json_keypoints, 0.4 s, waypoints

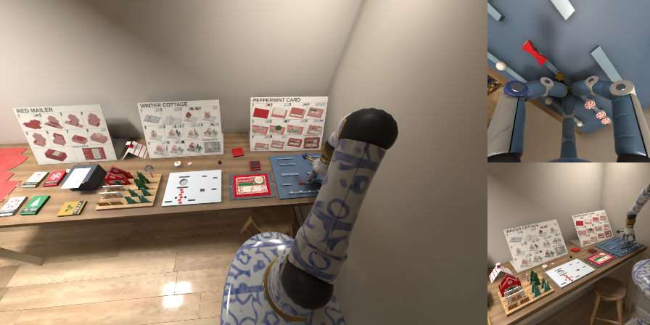R 467 -249 36, 1 0 -100, 31 -95 0, 9, tips 0 -11 132, 12 6 133, -11 6 133. Base. Head -5 49. Camera 18 144 726, 65 -6 -76, -9 -100 0
{"arm": {"points": [466.4, -249.3, 156.2, 462.7, -235.4, 36.2, 471.5, -263.0, 36.3], "thumb": [0.0, -11.4, 132.1], "index": [11.7, 6.1, 133.1], "middle": [-11.4, 6.2, 132.9]}, "base": [0.0, 0.0, 0.000], "head": [-0.086, 0.858]}

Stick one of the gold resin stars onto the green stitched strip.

{"arm": {"points": [476.7, -106.2, 165.2, 474.1, -96.5, 45.2, 480.2, -115.5, 45.2], "thumb": [0.0, -8.9, 130.4], "index": [5.4, 3.1, 129.3], "middle": [-5.6, 3.4, 129.4]}}
